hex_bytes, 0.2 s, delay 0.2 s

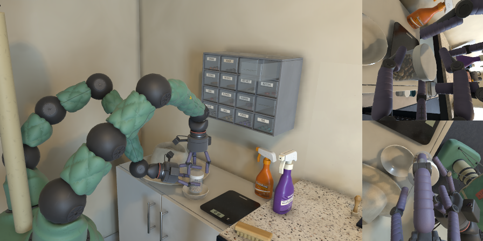R 75 544 1110, 0 100 0, 17 0 -98, 73. L 76 575 1110, 94 25 23, 24 -97 6, 65. Camera 722, 1 29 96, 100 -2 0

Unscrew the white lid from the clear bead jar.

8058008147FD816812495800800800800800800800
